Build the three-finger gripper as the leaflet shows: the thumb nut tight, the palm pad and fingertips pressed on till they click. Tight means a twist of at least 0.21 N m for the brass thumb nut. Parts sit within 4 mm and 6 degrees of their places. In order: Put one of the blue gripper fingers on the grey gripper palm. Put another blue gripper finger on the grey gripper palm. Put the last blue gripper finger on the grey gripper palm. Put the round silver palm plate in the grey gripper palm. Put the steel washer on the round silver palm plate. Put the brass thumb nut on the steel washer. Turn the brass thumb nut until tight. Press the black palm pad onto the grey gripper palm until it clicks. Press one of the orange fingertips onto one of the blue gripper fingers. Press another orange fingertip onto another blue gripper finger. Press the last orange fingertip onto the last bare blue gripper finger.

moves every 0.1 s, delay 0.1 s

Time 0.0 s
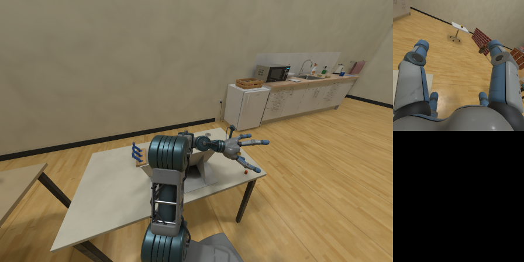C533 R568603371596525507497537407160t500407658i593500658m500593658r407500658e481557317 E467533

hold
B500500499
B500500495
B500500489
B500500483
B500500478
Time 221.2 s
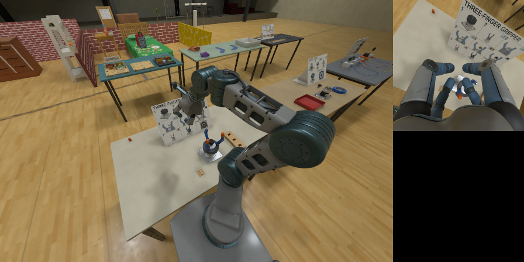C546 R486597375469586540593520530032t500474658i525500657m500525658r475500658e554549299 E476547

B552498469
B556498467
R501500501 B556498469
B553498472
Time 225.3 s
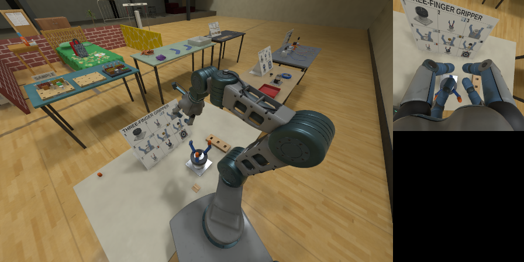C546 R486598375469586539593520530032t500474658i525500657m500525658r475500658e553549298 E476547

B512501573
B512501569
B511501563
B510501556
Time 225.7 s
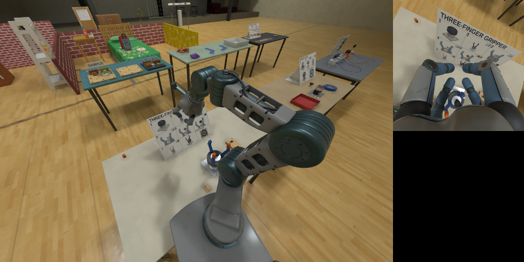C546 R486598375469587539593520530032t500474658i525500657m500525658r475500658e553549297 E476547

B508501547
B506501537
B504501526
R501499500 B503501516
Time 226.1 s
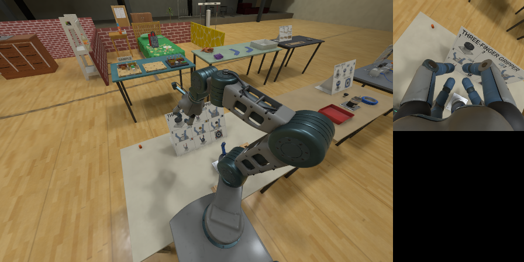C546 R486598375469587539593520530032t500474658i525500657m500525658r475500658e554549297 E476547

R502499501
R501500501
hold
hold
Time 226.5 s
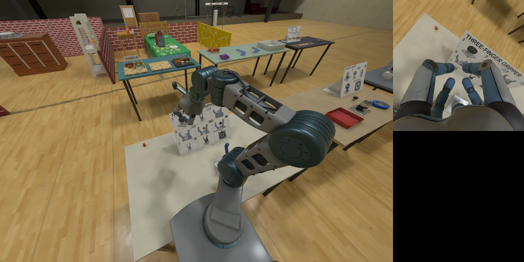C546 R486598375469586539593520530032t500474658i525500657m500525658r475500658e554549296 E476547

R483501505500498499500 B500500500
R466503510500496497500
R449509514500493496500
R441513516501491497500
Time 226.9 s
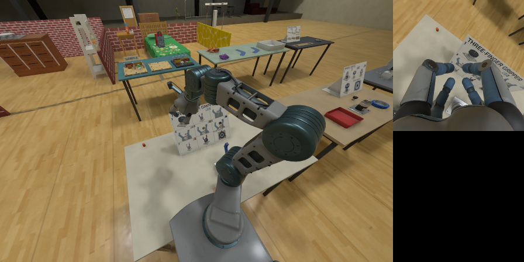C546 R477599378470587538593518533032t500474658i525500657m500525658r475500658e545546304 E476547

R439517517503489498500
R438521517505488499500
R439526516505487500500
R441529515506487500500
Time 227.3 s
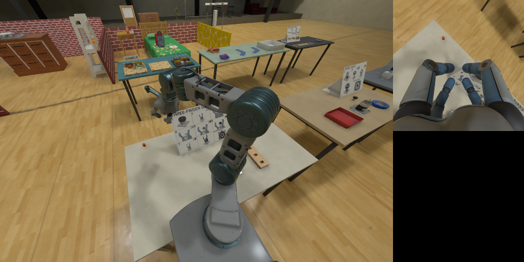C546 R451607385467587536586513548032t500474658i525500657m500525658r475500658e525544317 E476547

R444533515506487499500
R446537514505487498500
R448541514503487495500
R451544514502488492500
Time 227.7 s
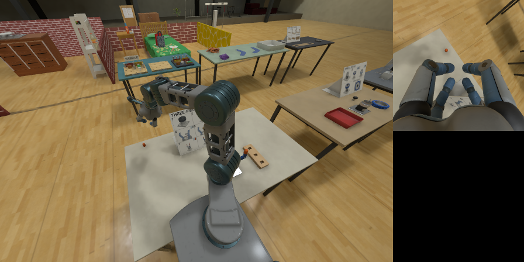C546 R427621391463586534576507565032t500474658i525500657m500525658r475500658e504548329 E476547

R455549513499488489500
R460553511495488486500
R466557510491489484500
R471560509488490483500
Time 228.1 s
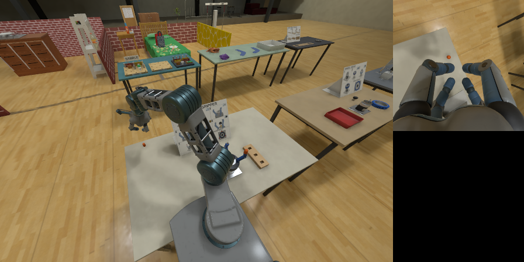C546 R409643396475594524564498577032t500474658i525500657m500525658r475500658e477562341 E476547

R480560507486491483500
R487557505486493484500
R494546503490495489500
R497533501495498494500
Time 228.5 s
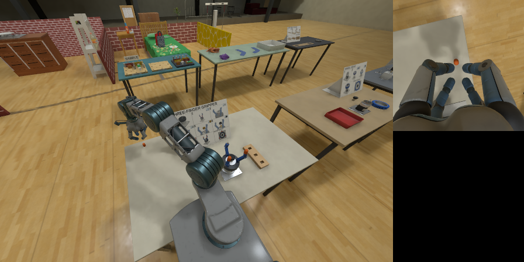C547 R402667398497600502554500584032t500474658i525500657m500525658r475500658e457588351 E476547

R500517501
hold
hold
hold
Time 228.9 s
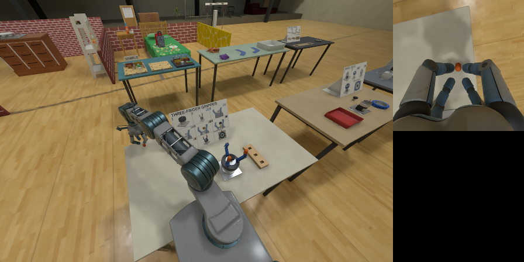C546 R402674398500600500553500585032t500474658i525500657m500525658r475500658e455592352 E476547

hold
R501508499500499500500
R502516499
R501521500
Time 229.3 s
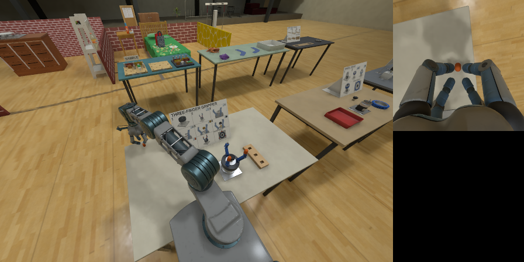C546 R402676398500600500552500585032t500474658i525500657m500525658r475500658e455593352 E476547

R500521500
R499516500
R500511500
R500505500
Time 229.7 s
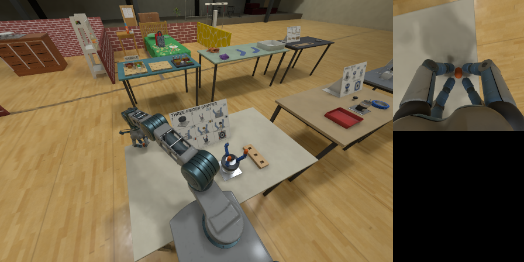C546 R402684398500600500552500585032t500474658i525500657m500525658r475500658e454597353 E476547

R501503500
hold
hold
hold
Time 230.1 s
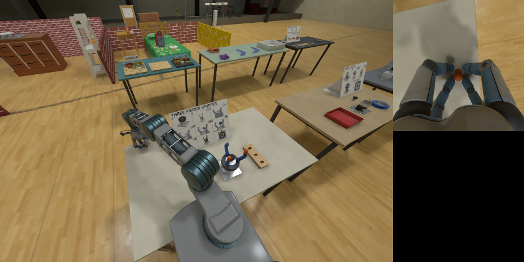C546 R403685398500600500552500585032t500474658i525500657m500525658r475500658e454597353 E476547

Rt500505500i495500500m500495500r505500500
hold
Rt500505500i495500500m500495500r505500500
Rt500505500i495500500m500495500r505500500
Rt500505500i495500500m500495500r505500500
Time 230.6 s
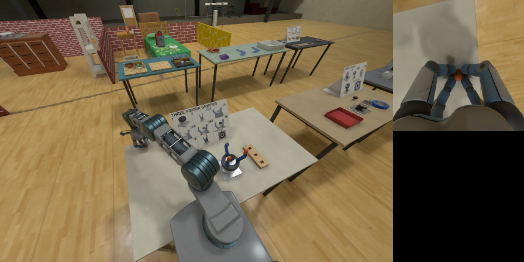C546 R403685398500600500552500585022t500480658i520500657m500520658r480500658e454597353 E476547

Rt500505500i495500500m500495500r505500500
Rt500501500i495500500m500497500r503500500
Rt500503498i496500498m500495497r505500497
Rt500506496i492500495m500491495r510500495
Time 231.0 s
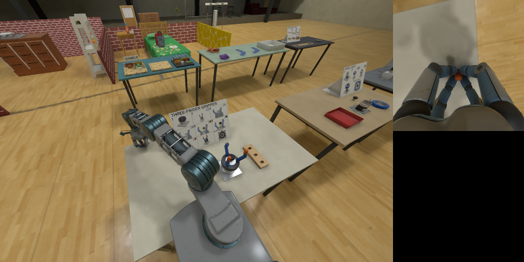C546 R403685398500600500552500585016t500483658i517500658m500517658r483500658e454597353 E476547

Rt500509495i488500493m500487493r513500493
R500498500t500508496
R500495500
R500490500e504497500
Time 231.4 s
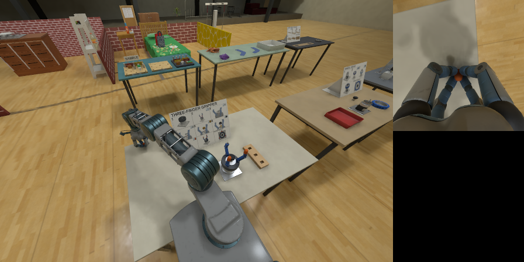C546 R403684398500600500552500585014t500484657i516500657m500517657r484500657e454596353 E476547

R500484500
R500479500
R500476500
R500481500
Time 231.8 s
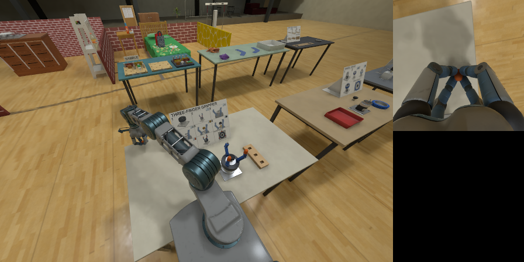C546 R403676398500600500552500585014t500484657i516500657m500517657r484500657e456593352 E476547

R500491500
hold
hold
hold
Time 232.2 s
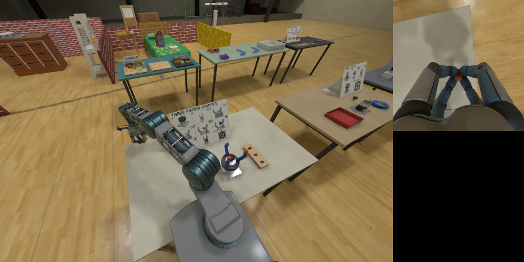C546 R402674398500600500552500585014t500484657i516500657m500517657r484500657e456592352 E476547

R506484499504498504500
R513469497507496508500
R528459493510495511500
R539461490512494512500
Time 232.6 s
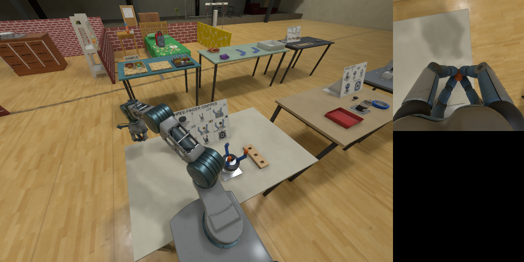C546 R408663397490599509548497587014t500484657i516500657m500517657r484500657e467575348 E476547

R549464487513492512500
R556468486512492510500
R560473485511492508500
R560477485510491506500
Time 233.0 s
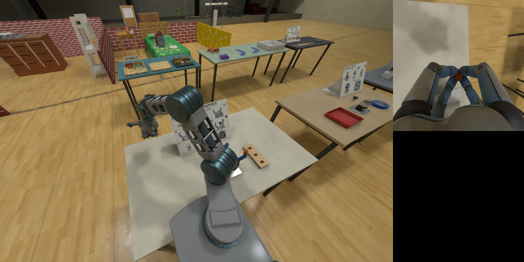C546 R429649392473593526539486591014t500484657i516500657m500517657r484500657e497553336 E476547

R561479485510491504500
R562480485509491502500
R562483485507492500500
R562484485506492498500
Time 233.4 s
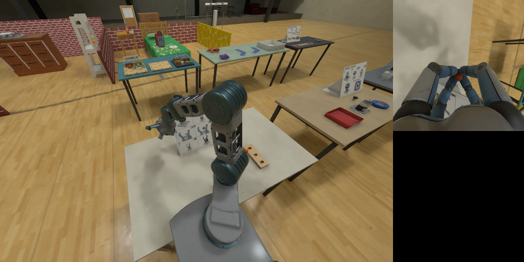C546 R455640386464587535529475592014t500484657i516500657m500517657r484500657e524545323 E476547

R562486486505492496500
R562486486504492493500
R562487486503492491500e546500467
R562488486502493489500
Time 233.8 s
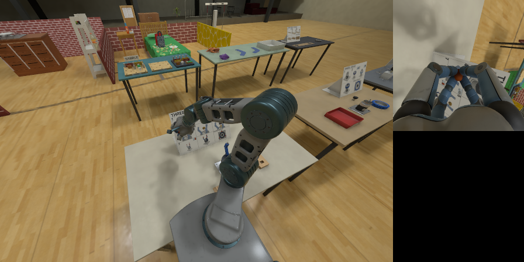C546 R481634380467586538515465593014t500484657i516500657m500517657r484500657e546544308 E476547

R563489486500493487500
R562490486497493486500
R562491487494492486500t500506497
R563491487492492486500
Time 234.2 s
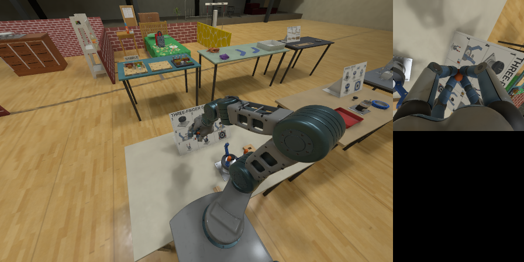C546 R508630374479592533499466594014t500484657i516500657m500517657r484500657e558546294 E476547

R563492487489492486500
R563494487486493486500
R559497489483493487500
R551500491482493489500
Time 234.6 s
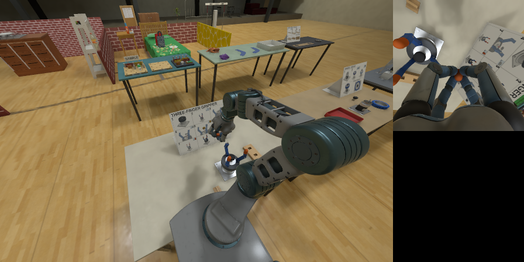C546 R534627368493599515483484597014t500484657i516500657m500517657r484500657e558545291 E476547

R533507495485495493500
R516513498490497496500
R505511499
R501505500
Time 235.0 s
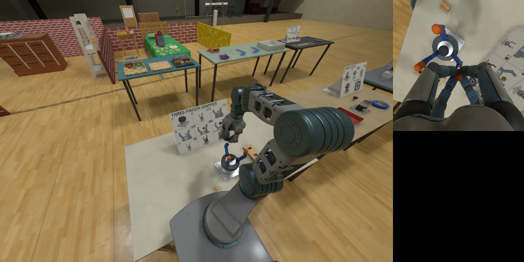C547 R544631366499600500477500597014t500484657i516500657m500517657r484500657e556544297 E476547

hold
hold
R498503501499500499500
R497506501
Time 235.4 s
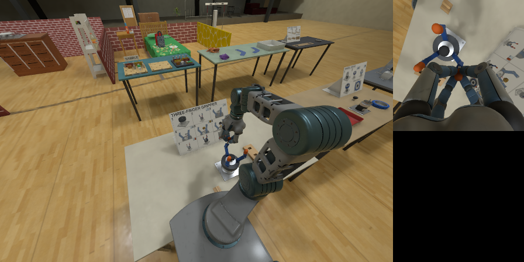C546 R543632366500600500477500597014t500484657i516500657m500517657r484500657e556544299 E476547

R498508501500500499500
R499509500
R500509500
R500509500
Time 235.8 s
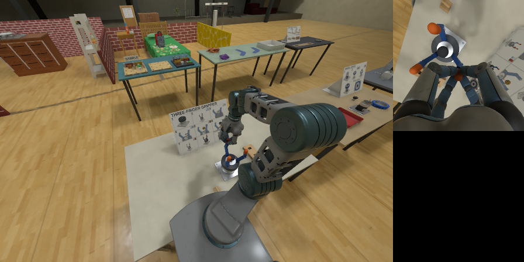C546 R543635366501600500477500597014t500484657i516500657m500517657r484500657e555544300 E476547

R500508500
R500507500
R500507500
R500508500
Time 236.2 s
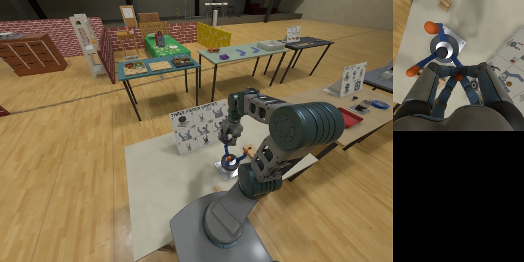C546 R543637366501600500477500597014t500484657i516500657m500516657r484500657e555544301 E476547

hold
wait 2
R500501500
R500498500
R500497500
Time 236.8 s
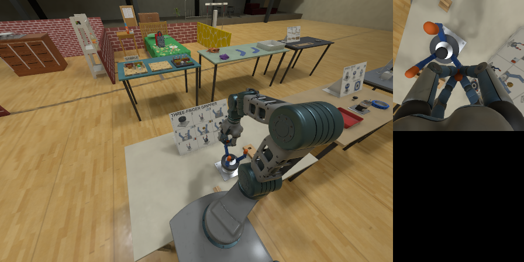C546 R543638366501600500477500597014t500484657i516500657m500516657r484500657e555544301 E476547

hold
hold
hold
R500500500
hold
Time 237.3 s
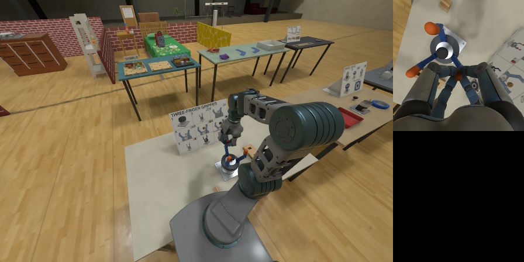C546 R543638366501600500477500597014t500484657i516500657m500516657r484500657e555544301 E476547

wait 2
Rt500504498i493500496m500493496r508500496
Rt500501500i499500500m500499500r501500500
Rt500498500i502500500m500502500r498500500
Rt500496500i504500500m500504500r496500500
Rt500494500i505500500m500505500r494500500
Ri505500500m500505500r495500500
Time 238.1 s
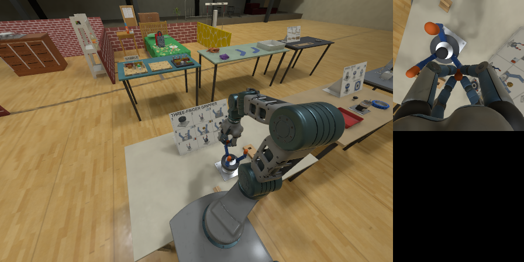C546 R543638366501600500477500597022t500479657i520500657m500520657r480500658e555544301 E476547

hold
hold
R500496500
R499485500
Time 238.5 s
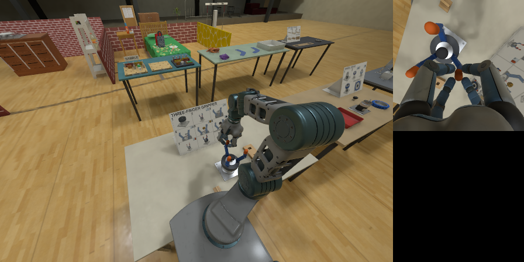C546 R543637366501600500477500597028t500477657i523500657m500523657r477500658e555544300 E476547

R499473500501500500500t500490500i510500500m500510500r490500500
R500464499506500501500t500478500i522500500m500521500r479500500
R500457496514500503500t500477500i524500500m500524500r476500500
R499451489524500506500t500484500i518500500
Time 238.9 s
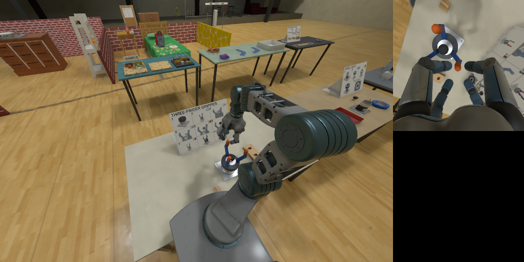C547 R543623365499599510477490597063t500458658i540500658m500540658r460500658e558545289 E476547

R498453484529500508500
R498466483525500507500t500497500
R498482487517500505500e523527459
hold
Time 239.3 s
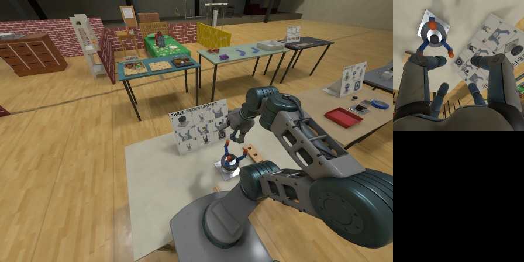C546 R542608360490589544479455587079t500451657i549500658m500549658r451500658e568557263 E476547

R500499498
hold
hold
hold
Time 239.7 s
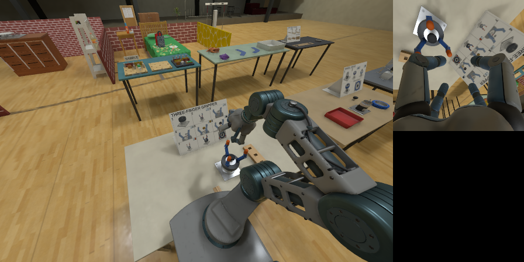C546 R542607360489589545480454586080t500451657i549500658m500549658r451500658e569558262 E476547

hold
hold
hold
hold
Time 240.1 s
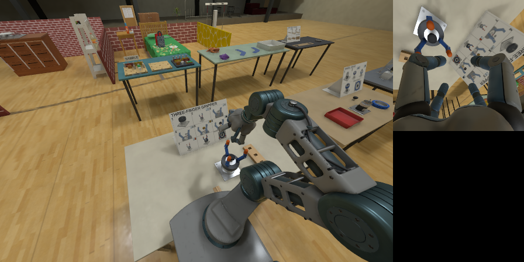C546 R542607360489589545480454586080t500451657i549500658m500549658r451500658e569558262 E476547

hold
hold
hold
hold
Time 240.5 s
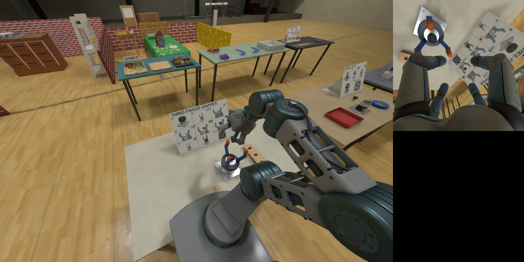C546 R542607360489589545480454586080t500451657i549500658m500549658r451500658e569558262 E476547

done
